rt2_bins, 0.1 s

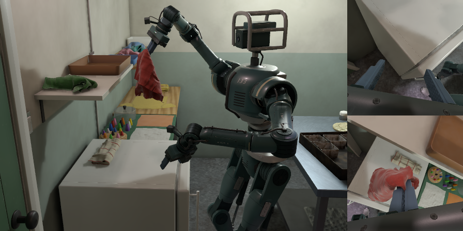R 491 -167 544, 50 -21 -84, 22 -91 36, 2. L 489 204 167, 20 -58 -79, -94 -33 0, 78. Base. Camera 848 1366 773, -28 -90 -32, -95 30 0

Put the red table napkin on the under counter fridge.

0 130 136 128 128 127 133 255 128 128 128 128 128 128 75 128 128 124
